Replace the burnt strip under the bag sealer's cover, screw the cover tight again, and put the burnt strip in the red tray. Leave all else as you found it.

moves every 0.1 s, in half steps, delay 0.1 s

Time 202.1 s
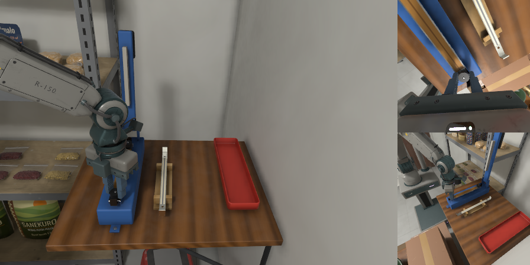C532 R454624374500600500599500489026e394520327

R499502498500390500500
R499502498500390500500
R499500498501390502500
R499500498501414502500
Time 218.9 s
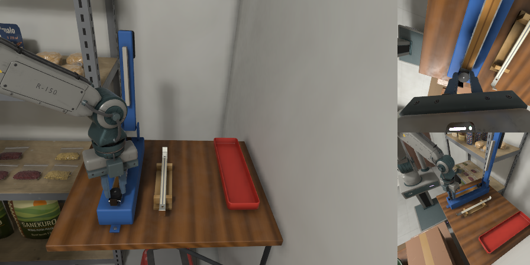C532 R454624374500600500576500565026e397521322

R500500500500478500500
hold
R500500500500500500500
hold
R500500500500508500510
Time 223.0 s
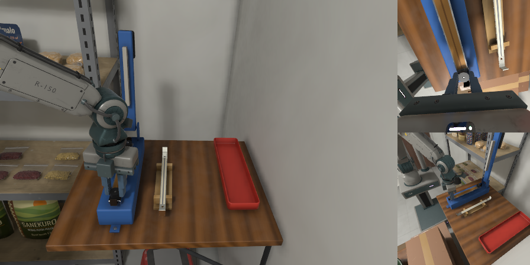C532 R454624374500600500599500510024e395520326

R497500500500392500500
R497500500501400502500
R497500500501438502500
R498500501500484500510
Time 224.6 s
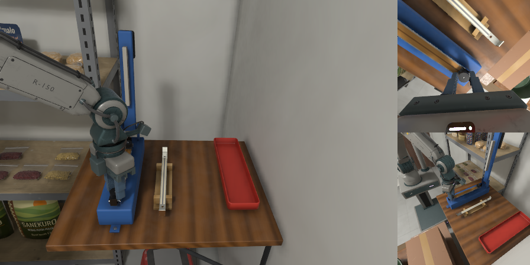C532 R455624374500600500578500437025e392519331

R498500501500396500500
R497500500500392500494
R497500500500390500500
R497500500500392500500
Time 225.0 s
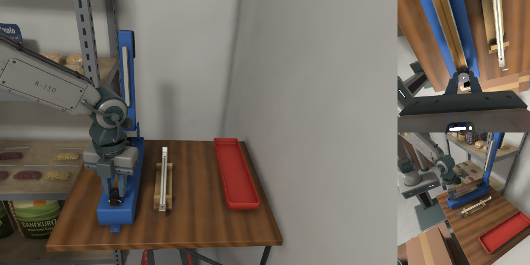C532 R454624374500600500598500521024e395520326

R499500498501392502500
R499500498501400502500
R499500498501438502500
R500500500500478500500
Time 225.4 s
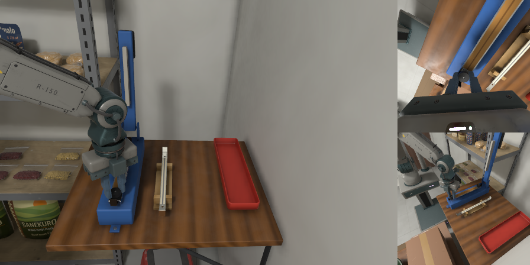C532 R454624374500600500564500577024e397521322

R500500500500496500500
hold
R500500500500508500510
R500500500500546500508
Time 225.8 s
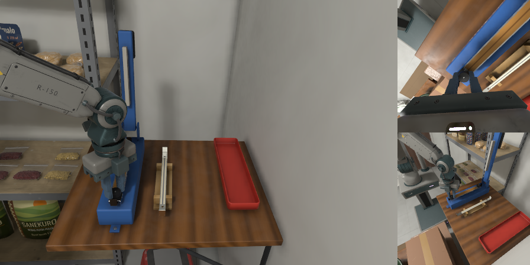C532 R454624374500600500564500577034e397521322

R500500500500586500500
R501500502500604500500
R501500502500608500500
R503498500500608500500
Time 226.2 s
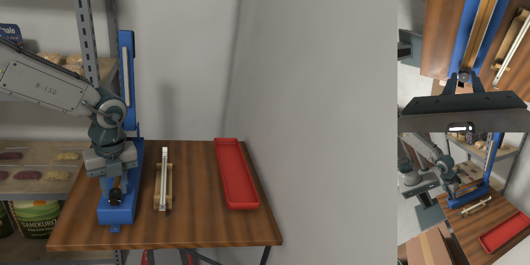C532 R454624374500600500597500525032e394520327

R502498499500608500500
R502500499500608500500
R502500499498602501500
R500500500498564501500
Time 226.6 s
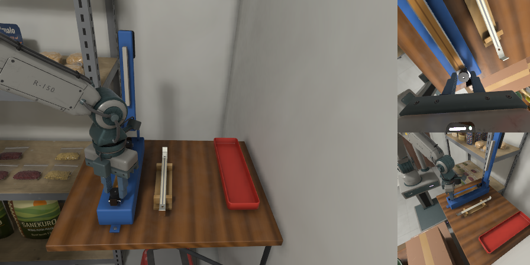C532 R455624374500600500580500440032e392519331

R500500500500514500488
R500500500500458500500
R500500500500414500500
R498500501500394500500
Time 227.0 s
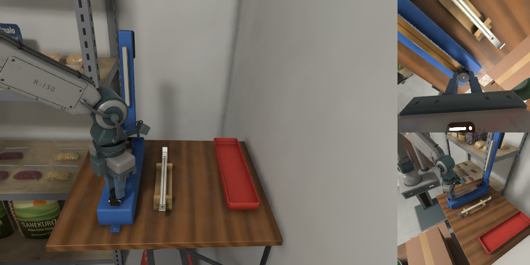C532 R455624374500600500587500451024e393520330

R497500500502390499500
R497500500502390499494
R497500500500392500500
R499500498500392500500
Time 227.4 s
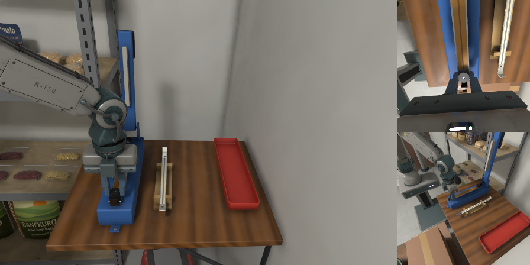C532 R454624374500600500592500540024e395520325

R499500498500400500500
R499500498500438500500
R500500500500484500510
R500500500500542500508
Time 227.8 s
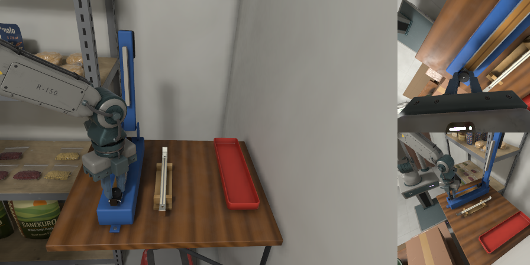C532 R454624374500600500564500577024e397521322

R501500502500586500500
R501500502500606500500
R501500502500610500500
R502500499500608500500
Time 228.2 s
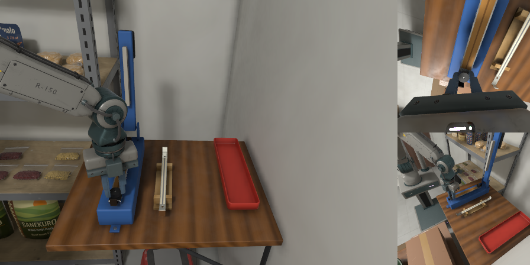C532 R454624374500600500599500515032e394520327

R502498499500608500500
R502498499500608500500
R503500500498600501500
R502500499498562501500
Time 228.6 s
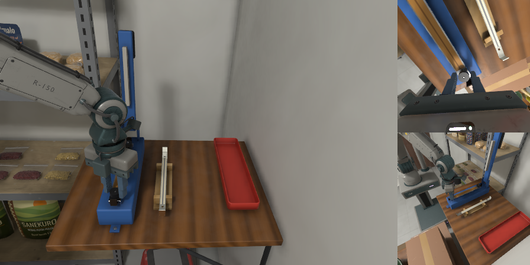C532 R454624374500600500585500447032e392519331

R500500500500516500488
R499500498500458500500
R499500498500412500500
R497500500500394500500
